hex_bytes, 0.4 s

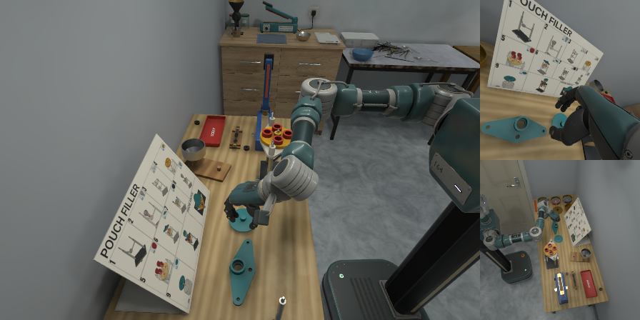R 10 555 407, 0 100 0, -86 0 51, 38, tips 15 21 124, 23 73 126, 6 73 125, -10 40 66, -21 39 59. Base. Camera 734, 0 65 76, 100 0 0

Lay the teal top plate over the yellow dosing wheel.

9DA781C3E7F37F08609BF800800800800800800800800800800800800800800800800800800
